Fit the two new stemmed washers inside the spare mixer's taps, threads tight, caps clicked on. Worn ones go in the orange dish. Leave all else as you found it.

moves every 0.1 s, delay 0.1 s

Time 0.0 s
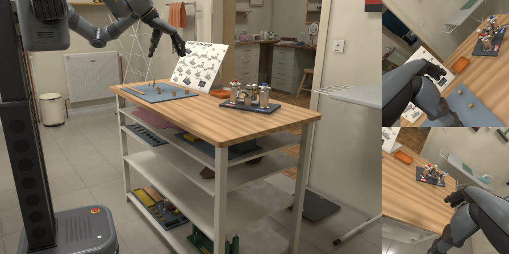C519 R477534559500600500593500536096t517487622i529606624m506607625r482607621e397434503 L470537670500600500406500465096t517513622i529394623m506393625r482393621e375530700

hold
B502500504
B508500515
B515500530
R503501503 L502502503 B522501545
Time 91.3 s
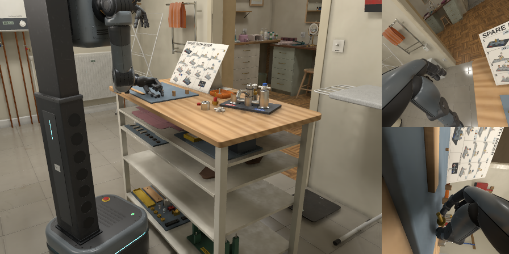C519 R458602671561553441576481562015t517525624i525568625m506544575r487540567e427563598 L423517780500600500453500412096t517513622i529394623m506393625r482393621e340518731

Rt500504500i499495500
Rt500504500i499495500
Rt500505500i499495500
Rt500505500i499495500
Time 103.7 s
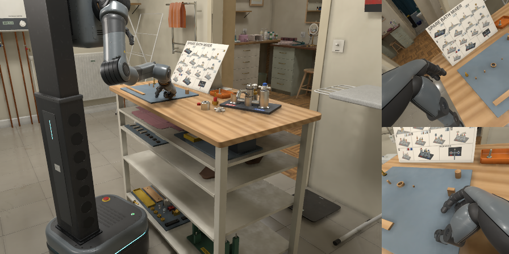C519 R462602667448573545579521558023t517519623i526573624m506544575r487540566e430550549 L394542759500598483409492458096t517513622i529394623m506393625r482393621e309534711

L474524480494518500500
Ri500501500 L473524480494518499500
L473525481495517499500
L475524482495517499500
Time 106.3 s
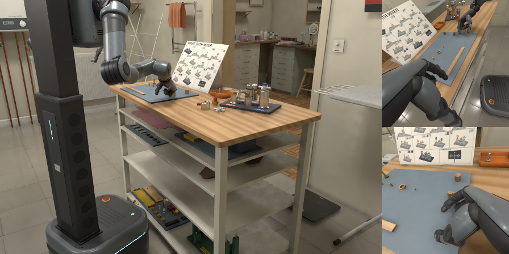C519 R463596666448573544579521558024t517519623i526576626m506544575r487540566e431550548 L369568738483594471401485509054t517503624i528410625m506456575r487460567e295538694

R530470480499495499500i500498499 L491534472503493516500t500491500i499511500
R540480474499491498500 L491536471503492517500t500490500i499511500
R545485472499490498500 L495538469503492518500t500490500i500504500e495501486
R546487472499491498500 L499539467504492517500t500491500i500505500e499504488
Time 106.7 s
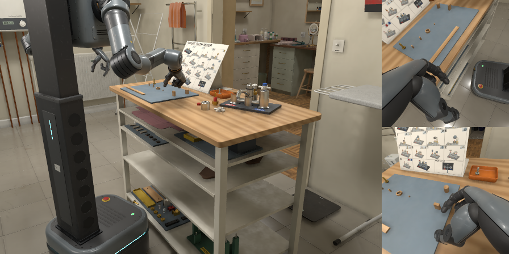C519 R479584655446575537573520566023t517519623i526574625m506544575r487540566e447537539 L364585724461587471409458495034t517490624i526423625m506456575r487460567e290537686

R544487472499492498500 L503537466505491512500t500492500e498506484
R544486471499493498500 L506535465507488507500t500500499i499507499
R543486471499493499500 L512534463508486504500t501485497i499519495m500500497r500499498
R544486470498492499500 L516535461509485503500t500498500i500499500m500501500r500499500
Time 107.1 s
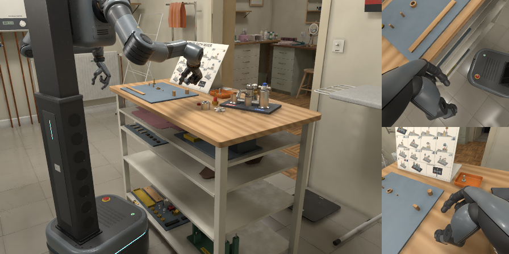C519 R496579644445578531566519572023t517519623i526574625m506544575r487540566e456528536 L366599710454584471418448479025t517484624i526429625m506456575r487460567e290539680

R543487469499492498500 L519534462509486502500m500500501r500500501
R542487468499492498500 L521534461509486501500
R539488465499491498500 L522533460509487501500
R536488462498491498500 L521534460509487501500
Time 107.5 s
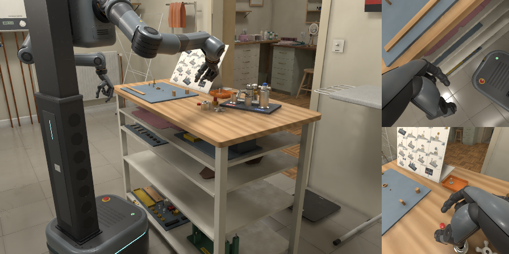C519 R515573630444580523558518580023t517519623i526574625m506544575r487540566e463523536 L375614693458586472427449455024t517481624i526426625m506456575r487460567e293546667

R533489460498492498500 L521533461509486501500
R530490458499493498500 L521533461509486501500
R526491456499496497500 L521532462509487501500
R522492454500501495500 L519530465508489501500
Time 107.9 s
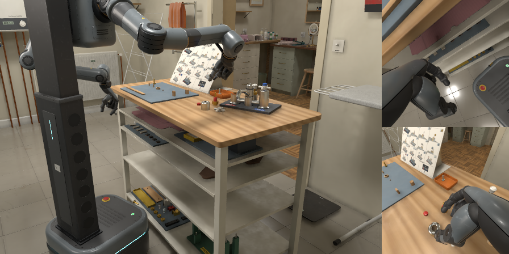C519 R529568612445582515549517585023t517519623i526574625m506544575r487540566e468520538 L385628676461589475440455434024t517482624i526426625m506456575r487460567e302552653

R518494453502508493500 L514523473506491501500
R513495453503513492500 L509515482504494501500
R509495451503515492500 L504508490502497500500
R507495450503515492500
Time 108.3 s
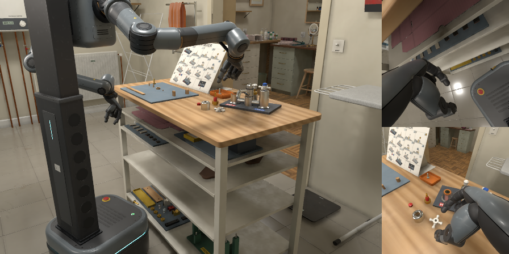C519 R537566591457587525562508578023t517519623i526574625m506544575r487540566e461519533 L391637666462590478449460424024t517482624i526426625m506456575r487460567e311555644

R504496448503516491500
R501497446503516491500e465504488
R499498444504515492500e466502490
R497499445504515492500
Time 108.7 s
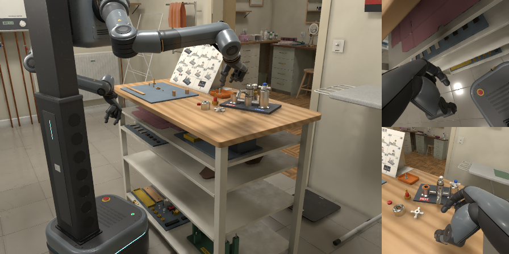C519 R539564568476589538579495561023t517519623i526574625m506544575r487540566e446521527 L391637665463590478449460424024t517482624i526426625m506456575r487460567e311555644

R496500446503515492500
R496500446503515492500
R496499446504514492500
R495500446504514492500
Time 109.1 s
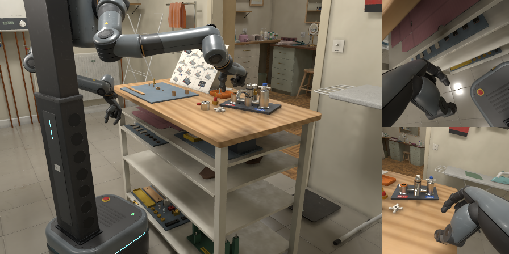C519 R538564544497589546589482541023t517519623i526574625m506544575r487540566e433524526 L391637665463590478449460424024t517482624i526426625m506456575r487460567e311555644

R496500445503515492500
R496500446503515492500
R496500446503515492500
R496500447503515492500e497503502
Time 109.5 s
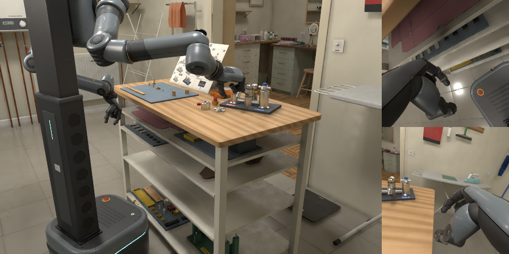C519 R537563520519585550593468519023t517519623i526574625m506544575r487540566e427528527 L391637665463590478449460424024t517482624i526426625m506456575r487460567e311555644

R496499450503514492500e502501500
R496500453503513493500
R498500464502510495500
R499500475501507496500
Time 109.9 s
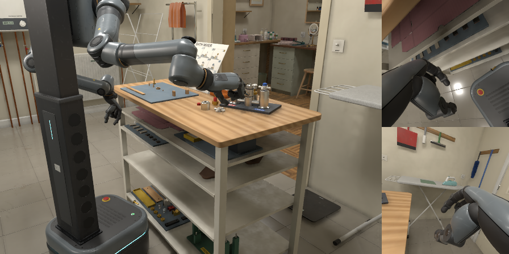C519 R536563498538579548591458498023t517519623i526574625m506544575r487540566e428529528 L391637665463590478449460424024t517482624i526426625m506456575r487460567e311555644

R500499489
R500500497
hold
hold
hold
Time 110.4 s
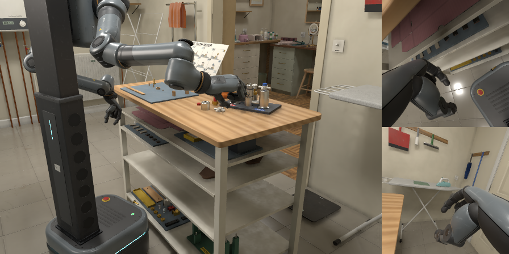C519 R537563493542578547589455494023t517519623i526574625m506544575r487540566e430529528 L391637665463590478449460424024t517482624i526426625m506456575r487460567e311555644

R499501500 L500502500
R499504500e498505500 L500505500e500505501
R500508500e499509499 L500508500e500509501
R500511500e499512500 L500511500e500512500
